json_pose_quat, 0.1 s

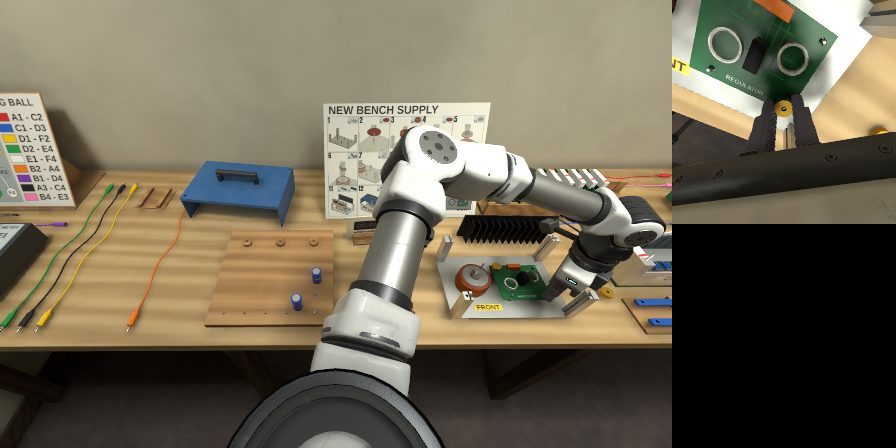R 562 -466 40, 0 0 -100, 68 -74 0, 18. Base. Head 0 48. Camera 249 0 608, 67 0 -74, 0 -100 0
{"arm": {"position": [0.562, -0.466, 0.040], "rotation": [0.002, -0.932, -0.363, 0.000], "gripper": 0.018}, "base": [0.000, 0.000, 0.000], "head": [-0.001, 0.839]}

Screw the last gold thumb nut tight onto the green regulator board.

{"arm": {"position": [0.562, -0.467, 0.040], "rotation": [0.002, -0.963, -0.268, 0.000], "gripper": 0.000}}
